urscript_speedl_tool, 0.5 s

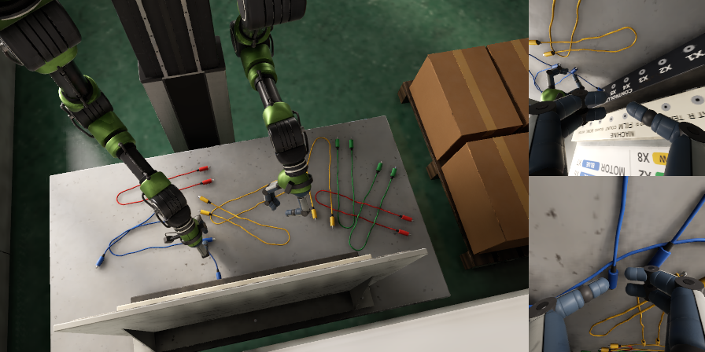R -187 1287 311, 21 97 8, -34 0 94, 19, tips 0 -18 128, 12 18 131, -12 18 130. L 47 1092 339, -29 85 -44, 83 0 -56, 24, tips 0 21 129, 12 -20 131, -12 -20 131. Base. Camera 2153, 0 93 38, 100 0 0

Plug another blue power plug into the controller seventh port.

speedl(in_tool([0.006, 0.001, 0.018, -0.01, 0.00, 0.01]), a=5) # right
rq_move(213) # right
set_thumb([0.000, 0.000, 0.000]) # right
set_index([0.000, 0.000, -0.002]) # right
set_middle([0.000, 0.000, 0.000]) # right
speedl(in_tool([0.000, 0.000, 0.000, 0.00, 0.00, 0.00]), a=5) # left
rq_move(207) # left
set_thumb([0.000, 0.000, 0.000]) # left
set_index([0.000, 0.000, 0.000]) # left
set_middle([0.000, 0.000, 0.000]) # left
set_base([0.000, 0.000, 0.000])
